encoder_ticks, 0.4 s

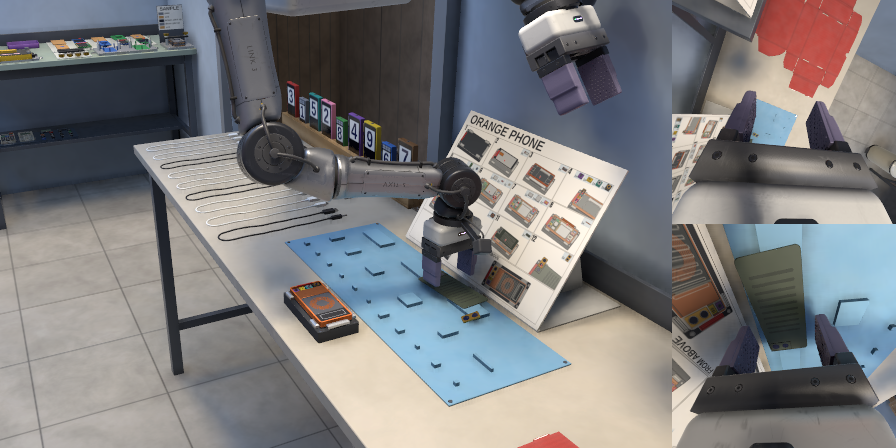R joints 17 9 -65 82 20 -83 70, 330 11 41, 0 0 -100, -16 -99 0, 70. L joints 77 -3 -80 73 42 -86 -108, 624 -116 441, 56 0 -83, -1 -100 -1, 63. Torso joints 602. Base. Camera 1060 -900 645, -69 60 -41, 66 75 0
2246,2146,1314,2985,2270,1104,2844,70,2923,2017,1139,2874,2521,1073,818,63,602,0,0,2048

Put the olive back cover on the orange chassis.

2253,2134,1316,2939,2273,1134,2829,70,2923,2017,1139,2874,2521,1073,818,63,602,0,0,2048
